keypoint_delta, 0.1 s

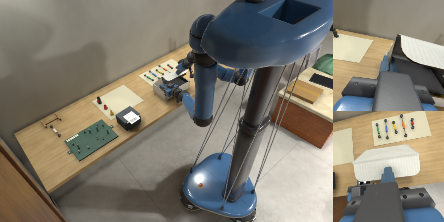R 37 981 1369, -39 80 45, 75 0 66, 0. L -77 1062 1330, -66 18 73, 74 -1 67, 6. Base. Camera 2049, -3 70 71, 100 4 0

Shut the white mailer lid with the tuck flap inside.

R504522496493491508493491508 L499498502494501494503501502 B500500500
